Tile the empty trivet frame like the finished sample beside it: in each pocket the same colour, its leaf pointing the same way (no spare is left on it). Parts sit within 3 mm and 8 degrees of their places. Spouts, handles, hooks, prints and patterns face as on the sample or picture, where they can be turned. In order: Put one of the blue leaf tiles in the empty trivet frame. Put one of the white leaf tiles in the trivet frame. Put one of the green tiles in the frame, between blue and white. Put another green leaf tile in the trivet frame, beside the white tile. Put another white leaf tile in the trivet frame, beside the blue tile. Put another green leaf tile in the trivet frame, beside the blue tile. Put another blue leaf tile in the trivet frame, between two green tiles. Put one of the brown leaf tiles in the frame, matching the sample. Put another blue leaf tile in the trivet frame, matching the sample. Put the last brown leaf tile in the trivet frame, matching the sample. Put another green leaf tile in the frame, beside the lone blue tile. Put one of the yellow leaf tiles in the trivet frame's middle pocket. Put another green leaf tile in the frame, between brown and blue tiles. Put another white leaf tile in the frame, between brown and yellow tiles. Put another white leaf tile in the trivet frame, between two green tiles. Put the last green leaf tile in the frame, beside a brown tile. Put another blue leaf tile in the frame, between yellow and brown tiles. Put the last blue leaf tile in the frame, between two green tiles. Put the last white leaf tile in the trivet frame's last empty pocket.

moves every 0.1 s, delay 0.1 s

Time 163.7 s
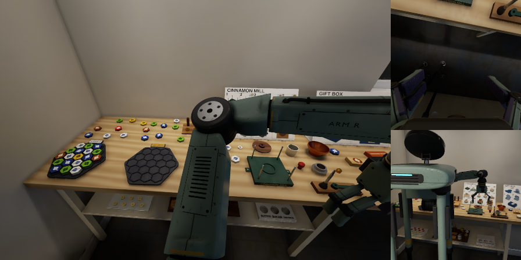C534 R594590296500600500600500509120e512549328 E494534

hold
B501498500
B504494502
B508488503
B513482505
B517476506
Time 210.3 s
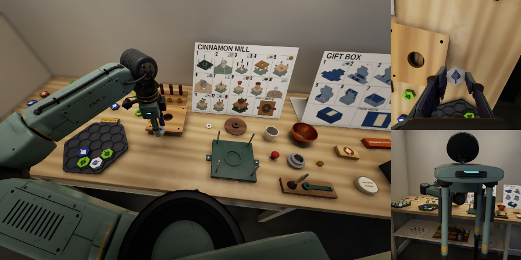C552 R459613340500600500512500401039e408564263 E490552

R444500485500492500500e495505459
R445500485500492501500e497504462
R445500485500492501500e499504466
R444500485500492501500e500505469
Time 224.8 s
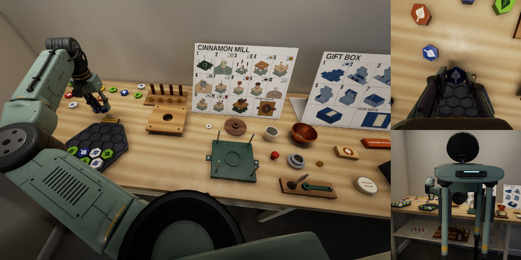C552 R394617371499600501600501508039e413568280 E490552

R491500447500477499500e484500448
R490501446500477499500e488501448
R491500447499477499500e492502451
R490501445499477499500e495502449
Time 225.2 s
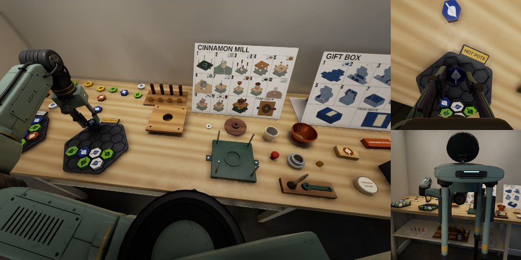C552 R391618350499600501592501539039e407568258 E490552

R490501447499477499500e498502451
R490502447500477499500e501500450
R491503450500478499500
R492506457499480499500
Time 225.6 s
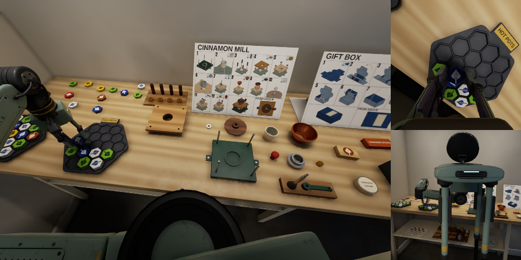C552 R387618331499600501577500563039e407568243 E490552

R494507467499482499500
R496508480499487500500
R498507490500492500500
hold
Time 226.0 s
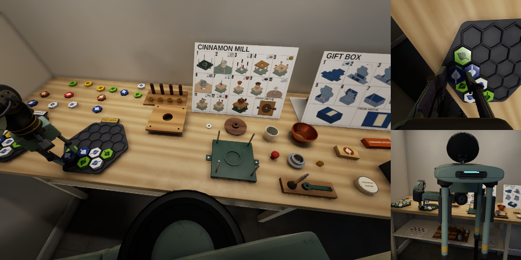C552 R384621316500600500558500581039e409571229 E490552

R500502499500499500500
hold
hold
R500506500
R500512499e500503499
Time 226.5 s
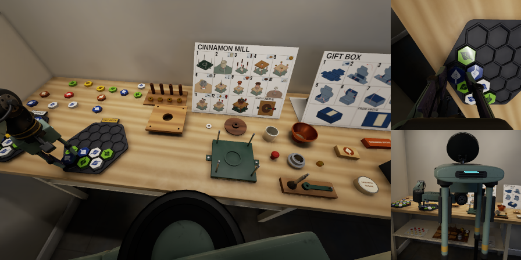C552 R384622315500600500557500582039e409571229 E490552

R500512499
R500506500
hold
R500501500500500500511
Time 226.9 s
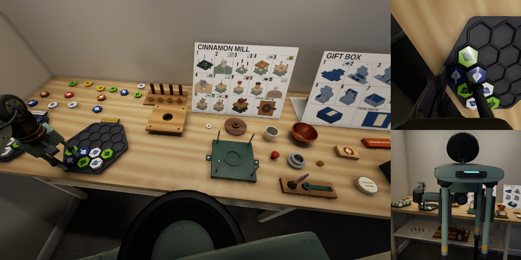C552 R384626315500600500557500582039e409572228 E490552

hold
hold
hold
R500499500
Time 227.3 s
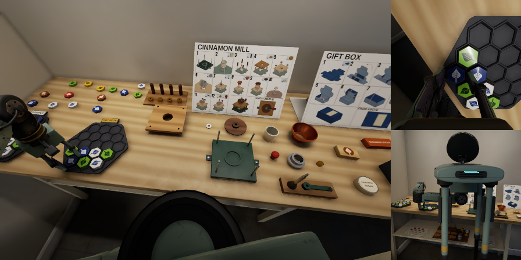C552 R384626315500600500557500582050e409572228 E490552

R501493501
R503485503
R508476509500502500500
R513472517500503500500
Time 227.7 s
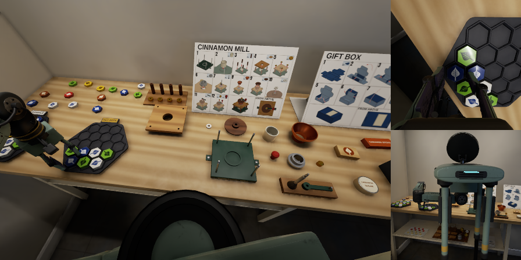C552 R385623316500600500557500582051e409571229 E490552

R523474529500505500500e497483526
R530479539500507500500e497484533
R536488544500509500500e497490539
R536495545500509500500e498496541
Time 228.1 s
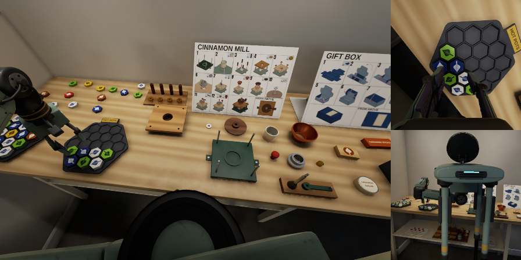C552 R395612329500600500563500577050e407564242 E490552

R537499546500509500500e500497543
R538500547500509500500e502498546
R537501546500508500500e504500545
R536500545501508500500e507498547
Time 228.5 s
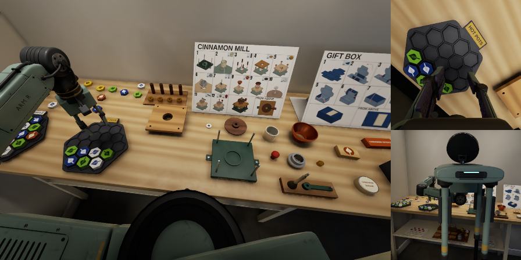C552 R410611347499600499573501569050e408563261 E490552

R537500546501509499500e510498548
R538500546501509500500e513498549
R538500547501509500500e516499550
R537500547501509500500e519500549
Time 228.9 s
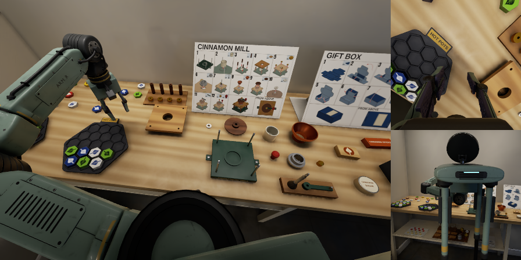C552 R426611366500600500581500559050e413562280 E490552

R537500547501509500500e522500548
R535501544500509500500e525500546
R531502538500508500500e524500539
R524502529501507500500
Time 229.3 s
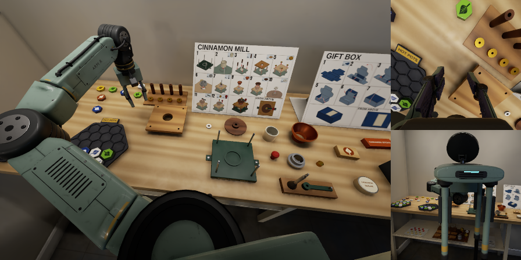C552 R441611385500600499588500548050e423563300 E490552

R515502519501505500500
R508502511501503500500
R503502505
hold
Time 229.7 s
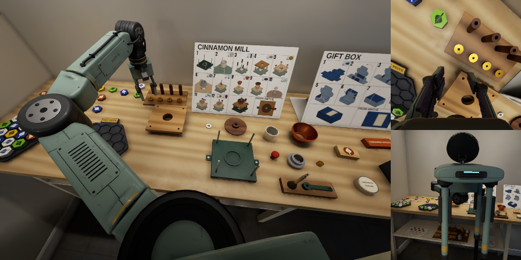C552 R446612392500600500590500543050e427563305 E490552

hold
hold
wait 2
B501501500
B502505501
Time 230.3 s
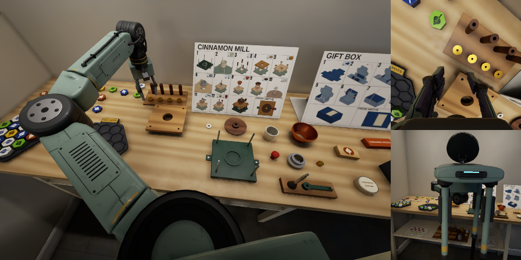C552 R446612392500600500590500543050e427563305 E490552

B504510502
B505514503
B507518503
B508521504
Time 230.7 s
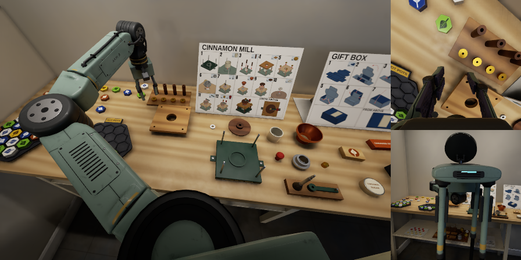C552 R446612392500600500590500543051e427563305 E490552

B510525504
B511528505
B512532505
B513535506
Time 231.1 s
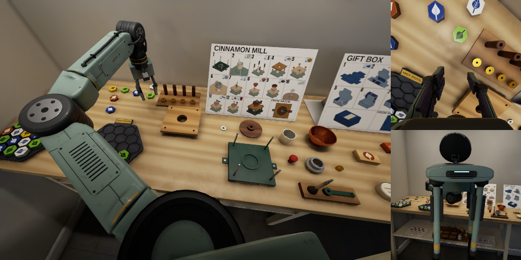C552 R446612392500600500590500543050e427563305 E490552

B514537507
B515540507
B516542508
B517544508
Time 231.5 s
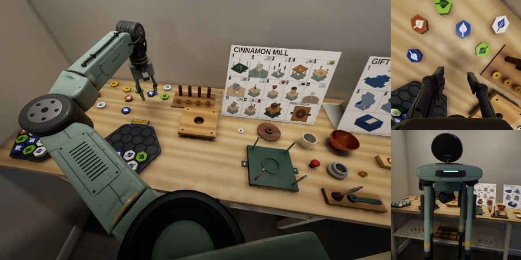C552 R446612392500600500590500543050e430563304 E490552

B517545508
B517546508
B517547508
B518547508
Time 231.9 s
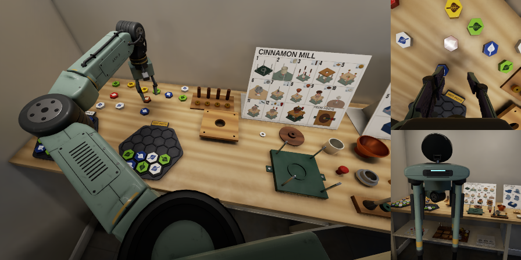C552 R446612392500600500590500543050e427563305 E490552

B518546508
B518546509
B517546508
B517546508
